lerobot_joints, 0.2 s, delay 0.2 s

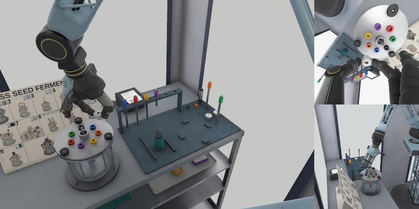R joints -26 31 22 109 -40 43 11, 585 393 266, 25 -11 -96, 45 89 1, 25, tips 0 -25 176, 30 99 175, 0 23 178, -30 95 176. Torso joints 647. Camera 2 285 690, 81 -12 -58, -16 -99 -1
{"j1.pos": -25.8, "j2.pos": 31.5, "j3.pos": 21.8, "j4.pos": 108.6, "j5.pos": -39.8, "j6.pos": 43.0, "j7.pos": 10.6, "grip.pos": 16, "thumb_x.pos": 0.0, "thumb_y.pos": -25.1, "thumb_z.pos": 175.6, "index_x.pos": 30.3, "index_y.pos": 99.2, "index_z.pos": 175.0, "middle_x.pos": 0.0, "middle_y.pos": 22.9, "middle_z.pos": 178.0, "ring_x.pos": -30.3, "ring_y.pos": 95.1, "ring_z.pos": 176.1, "t1.pos": 646.9}

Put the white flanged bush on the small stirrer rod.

{"j1.pos": -30.0, "j2.pos": 34.3, "j3.pos": 22.3, "j4.pos": 103.0, "j5.pos": -38.6, "j6.pos": 47.4, "j7.pos": 15.1, "grip.pos": 7, "thumb_x.pos": 0.0, "thumb_y.pos": -15.5, "thumb_z.pos": 172.6, "index_x.pos": 30.3, "index_y.pos": 99.1, "index_z.pos": 175.1, "middle_x.pos": 0.0, "middle_y.pos": 8.4, "middle_z.pos": 173.0, "ring_x.pos": -30.3, "ring_y.pos": 95.1, "ring_z.pos": 176.0, "t1.pos": 646.3}
